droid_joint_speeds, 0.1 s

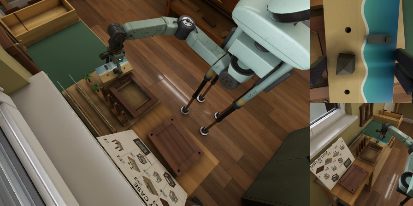R joints 90 100 -83 75 -82 87 -6, 653 -478 83, 21 -4 -98, -13 -99 1, 109. Torso joints 595. Base. Camera 878 69 894, -30 -27 -91, -76 64 7

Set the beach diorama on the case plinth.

[0.20, 0.16, 0.04, 0.89, 0.00, -0.08, 1.29, 0.19, 0.000, 0.000, 0.000, 0.00]
